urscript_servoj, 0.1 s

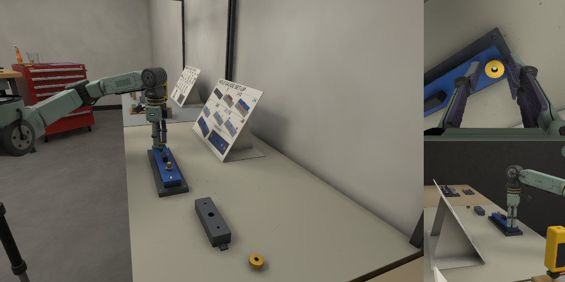R joints -58 98 74 110 77 102 166, 674 16 862, 0 0 -100, 65 76 0, 41. Torso joints 544. Camera 425 -815 1206, 47 80 -37, 86 -50 2
servoj([-1.0068, 1.7116, 1.2852, 1.9195, 1.3372, 1.7888, 2.8887])
rq_move(167)
set_torso([0.544])

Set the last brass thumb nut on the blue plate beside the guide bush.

servoj([-1.0021, 1.7273, 1.2680, 1.9080, 1.3185, 1.8011, 2.8794])
